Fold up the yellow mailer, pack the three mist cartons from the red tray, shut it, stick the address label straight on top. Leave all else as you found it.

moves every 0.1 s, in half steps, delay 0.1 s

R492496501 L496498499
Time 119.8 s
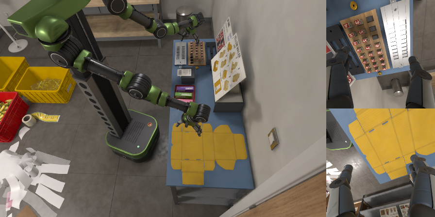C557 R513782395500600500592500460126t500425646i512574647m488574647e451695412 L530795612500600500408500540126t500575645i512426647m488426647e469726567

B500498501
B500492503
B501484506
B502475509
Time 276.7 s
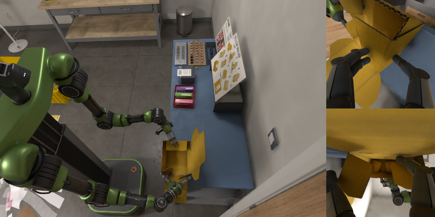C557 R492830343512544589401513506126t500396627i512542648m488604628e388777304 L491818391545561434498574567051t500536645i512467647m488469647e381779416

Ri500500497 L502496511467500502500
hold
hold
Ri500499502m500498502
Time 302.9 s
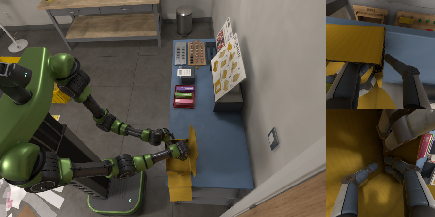C557 R502832387500574567500433574013t500486644i512516647m488517647e426755331 L489830394545589493505505600010t500517645i512489646m488490645e382779412

Ri500501500 Lt500507500i500491500m500490500
Rt500488504 L500484500t500505500i500491501m500490501
Rt500487504i500502500 L500464500
Rt500486504 L498444500m500496501
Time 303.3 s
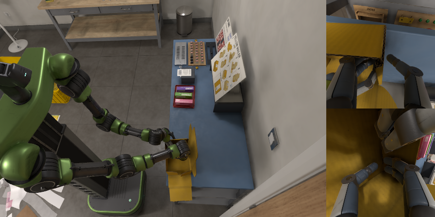C557 R502832387500574567500433574013t500485645i512515646m488516646e426755331 L489828395545589493506505600025t500523645i512481646m488481646e382779412

Ri500503500 L498432500i500498500
Rt500485504 L500434502497500503500
Ri500504501 L501440504494500507500m500499500
Rt500484504 L502458509488502518500
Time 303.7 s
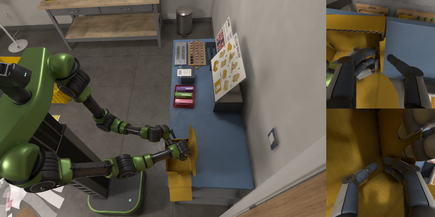C557 R502832387500574567500433574013t500485645i512515646m488516646e426755331 L489817395545589492505506600027t500523645i512478646m488479646e383779412

Rm500502501 L503476515479502528500
Rt500483504i500505501 L504492517471504536500
L505500522467504542500
Rt500482504 L505502522467504544500
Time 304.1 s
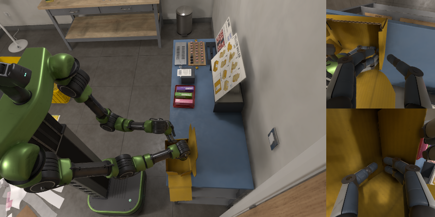C557 R502832387500574567500433574014t500485645i512515646m488516647e426755331 L489813397530593480505519598028t500523645i512478646m488478646e389778411

Rm500502500 L505502524467504544500
Rt500481504i500505501 L503506521470504538500
Ri500505502 L503512515477502529500
Ri500506502 L502514509485502519500
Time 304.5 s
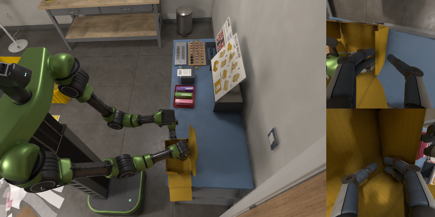C557 R502832387500574567500433574014t500485645i512515646m488516647e426755331 L489814400507592462500538593028t500523645i512478646m488478646e400775413

Rt500480504
L500504502497500503500
Rt500479504
hold
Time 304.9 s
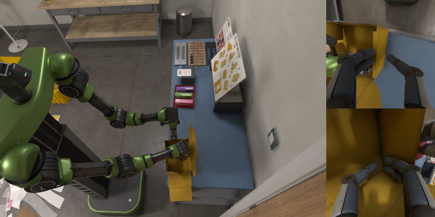C557 R502832387500574567500433574015t500484645i512516647m488516647e426755331 L489816401501591458498542591028t500523645i512478646m488478646e404774414

Rt500479504
Rt500479504
Rt500478504 L500506498
Ri500506501 L499510498
L499516498500498500500
Rt500477504 L498516500
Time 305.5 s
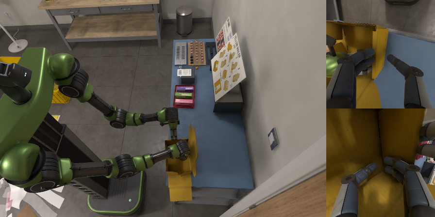C557 R502831388500574567500433574015t500484645i512516647m488516646e426755331 L489817400501591458498542591028t500523645i512478646m488478646e404774414

L498520501
L500524502i500500501
L500528502m500501501
Ri500507502 L500532502i500502501
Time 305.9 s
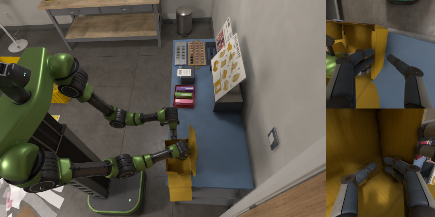C557 R502831388500574567499433574016t500483645i512515646m488516646e426754331 L489818401502590457498543590030t500523645i512476646m488476646e404774414

Rm500503501 L498532501
Rt500478504i500508502 Li500504501m500504501
Rt500478504 Li500506501m500506501
Li500507501m500507501
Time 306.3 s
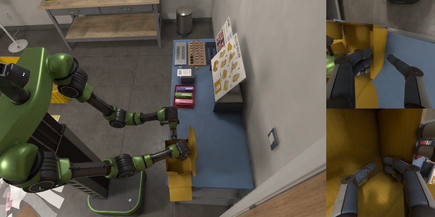C557 R502831388500574568499432574017t500482646i512515647m488516647e426754331 L489818401502590456498545590033t500523645i512473646m488474646e404774415

Li500508501m500508500
Ri500508501 Li500509501m500509500
Li500510501m500509500
Rm500503501 Li500511501m500510500
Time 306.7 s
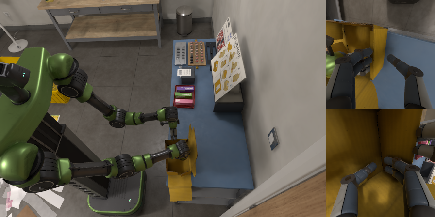C557 R502831388500574568499432574017t500482646i512515646m488516647e426754331 L489818401502589455498545589032t500523645i512474647m488474647e404774415

Ri500509502 Lm500510500
R497508497 L499526498i500512500m500511499
R497496497 L499522496m500511499
R496480489i500509502m500503501 L497516493i500512499m500511499
R494460480t500481503 L497512493i500512499m500511499
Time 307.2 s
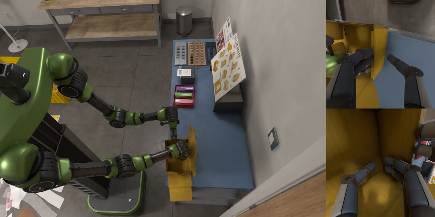C557 R502831387500574568499432574020t500480646i512517647m488517647e426755331 L489818401502589455498545589031t500523645i512476647m488476647e404774415

R492442465t500486502m500500499 L497508495
R482426453t500495500i500499499m500498499 Li500510499m500509498
R473414442t500513497i500494498
R460408433t500518497i500493499 L498510500m500507498
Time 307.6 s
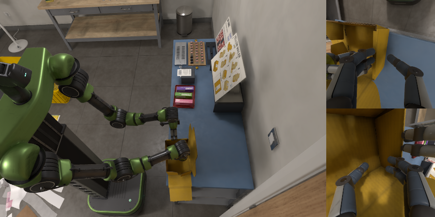C557 R501822383500574567500433574041t500463649i512524648m488518647e421760327 L490817400501590456498544590026t500523645i512480647m488480647e404774414

R452410427500502498500t500516497 Li500507498m500506498
R445418421501510496500 Li500506498m500504499
R437440417504526493500t500504499 Li500505498m500503499
R429464411507544487500 Li500504499m500501500
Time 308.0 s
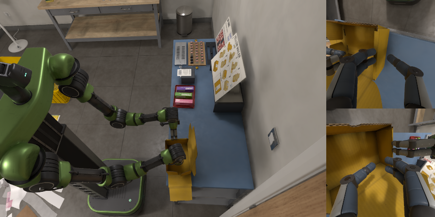C557 R494808371502574567500433574019t500481646i512517647m488517647e412767321 L490817400502590457498543590024t500523645i512482647m488483646e404774414

R421482409508556483500 Li500503499m500501500
R419492407511564480500 Li500503499m500501500
R432494424508556483500 Li500503499m500499500
R458496453507536489500 Li500503499
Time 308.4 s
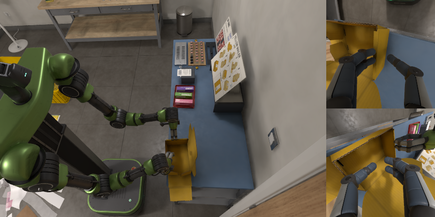C557 R483803356527570566515430569018t500482646i512517647m488517647e390777312 L490817400502590457498543590026t500523645i512480646m488481646e404774414

R482498481 Li500502499
Li500502500m500499501
Lm500499501
Lm500499501
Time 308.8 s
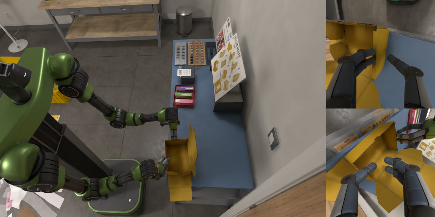C557 R478802350541567562522427564018t500482646i512517647m488517647e379779309 L490817400502590457498543590027t500523645i512479646m488480646e404774414

R498500500 Lm500499501
Li500503500m500498501
hold
R500502500
Li500503500
Lm500498502
hold
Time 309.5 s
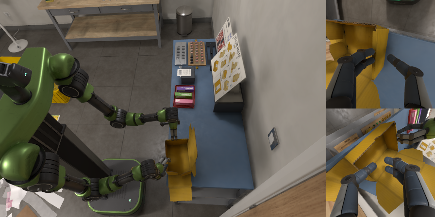C557 R478802350541567562522427564018t500482646i512517647m488517647e379779309 L490817400502590457497543590028t500523645i512478647m488479646e404774414

Lm500497502
hold
Rt500491500i500511500m500511500
Rt500479501i500513500m500515501 Li500503499
Rt500470503i500513500m500520503
Rt500470501i500514500m500520502 Lm500497501
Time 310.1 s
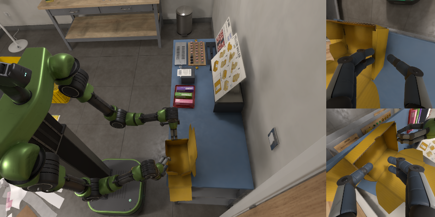C557 R478802350541567562522427564041t500469647i512526647m488527647e379779309 L490817400502590457497543590028t500523645i512478647m488479647e404774414

Rt500470497i500515499m500521500
Rt500474496m500521499 Lm500497501
Rt500480496m500521498
Rt500485497m500521496
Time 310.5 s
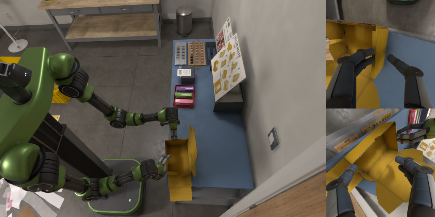C557 R478803350541567562522427564097t500433645i512541646m488553649e379779309 L490817400502590457497543590028t500523645i512478646m488478646e404774414

Rt500487496i500501500m500521494
Rt500488496m500520493
Rt500488495m500519492 Lm500496502
Rt500489494m500515493 Li500503500
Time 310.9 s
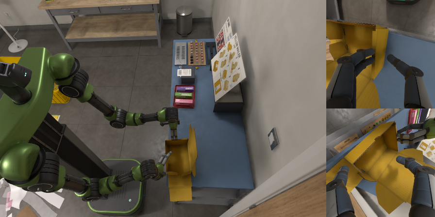C557 R478802350541567562522427564126t500416641i512543646m488578642e379779309 L490817400502590457497543590028t500523645i512478646m488478646e404774414

Rm500512494
Rm500509495
Rm500507496
R527492463492512482500m500506497
